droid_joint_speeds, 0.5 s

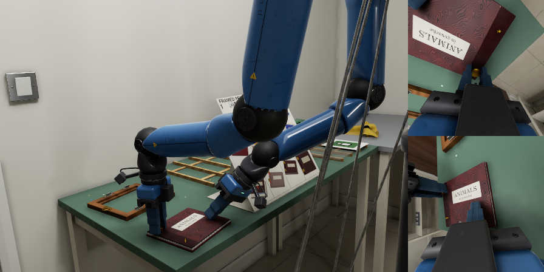R joints -49 -10 81 -22 -31 73, 377 61 30, 58 37 -73, 0 -90 -45, 0. L joints -4 5 76 0 -81 -161, 455 188 29, 0 0 -100, -26 96 0, 22. Torso joints 830. Base. Camera -123 747 433, 58 -79 -21, -81 -59 -5

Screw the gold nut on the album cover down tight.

[0.00, 0.00, 0.00, 0.00, 0.00, 0.00, 0.99, 0.00, 0.00, 0.00, 0.00, 0.00, -0.09, 0.61, 0.000, 0.000, 0.000, 0.000]
